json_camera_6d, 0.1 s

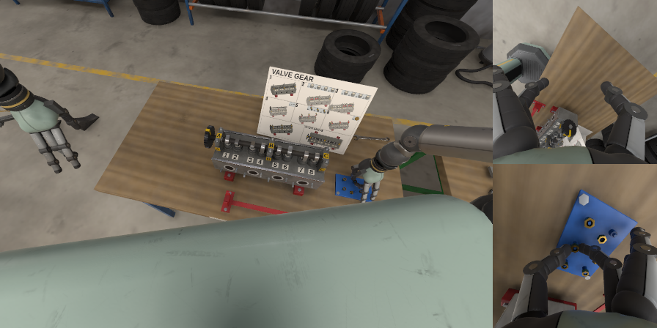R 463 71 801, 0 44 90, 30 86 -42, 9, tips 0 -14 144, 23 87 141, 0 12 147, -23 89 140. L -505 -74 554, -1 44 90, -30 -86 42, 83, tips 0 52 145, 23 -102 130, 0 -49 146, -23 -102 129. Base. Camera 780, 0 -44 -90
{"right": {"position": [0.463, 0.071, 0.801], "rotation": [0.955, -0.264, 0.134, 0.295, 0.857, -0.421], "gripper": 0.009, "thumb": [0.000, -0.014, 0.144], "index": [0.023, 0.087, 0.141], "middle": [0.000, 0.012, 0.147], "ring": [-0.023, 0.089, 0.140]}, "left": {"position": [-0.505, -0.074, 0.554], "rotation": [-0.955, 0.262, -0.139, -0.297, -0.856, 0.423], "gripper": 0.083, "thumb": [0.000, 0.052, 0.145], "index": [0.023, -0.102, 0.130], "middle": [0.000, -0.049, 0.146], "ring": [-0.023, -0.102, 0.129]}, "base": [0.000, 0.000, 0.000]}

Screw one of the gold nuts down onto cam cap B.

{"right": {"position": [0.463, 0.067, 0.794], "rotation": [0.955, -0.264, 0.133, 0.295, 0.857, -0.421], "gripper": 0.000, "thumb": [0.000, -0.008, 0.142], "index": [0.023, 0.083, 0.143], "middle": [0.000, 0.002, 0.143], "ring": [-0.023, 0.087, 0.141]}, "left": {"position": [-0.505, -0.074, 0.554], "rotation": [-0.955, 0.262, -0.139, -0.297, -0.856, 0.423], "gripper": 0.084, "thumb": [0.000, 0.052, 0.145], "index": [0.023, -0.102, 0.130], "middle": [0.000, -0.049, 0.146], "ring": [-0.023, -0.102, 0.130]}, "base": [0.000, 0.000, 0.000]}
